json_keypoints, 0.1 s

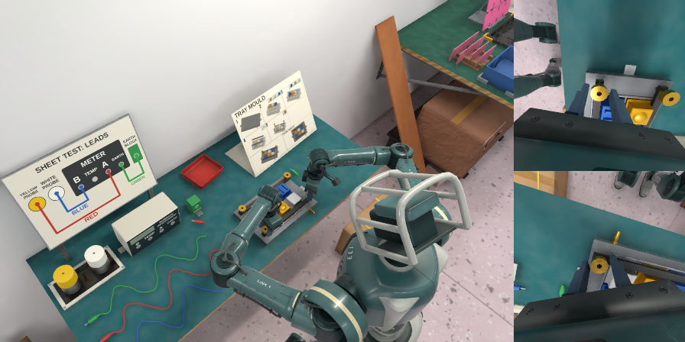R 451 -212 67, -1 0 -100, -48 88 0, 37. L 453 38 68, 0 0 -100, 99 -13 0, 37. Base. Camera -60 649 1362, 44 -46 -77, -69 -73 4
{"right": {"points": [451.4, -211.8, 186.9, 464.2, -237.4, 66.9, 437.1, -187.3, 66.8]}, "left": {"points": [453.3, 37.9, 188.4, 481.7, 34.3, 68.5, 424.9, 41.5, 68.4]}, "base": [0.0, 0.0, 0.000]}

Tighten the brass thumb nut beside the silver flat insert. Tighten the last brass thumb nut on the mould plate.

{"right": {"points": [451.8, -212.3, 187.2, 464.5, -237.8, 67.2, 437.5, -187.6, 67.2]}, "left": {"points": [453.1, 37.7, 188.4, 481.5, 33.9, 68.4, 424.7, 41.4, 68.4]}, "base": [0.2, 0.0, 0.000]}
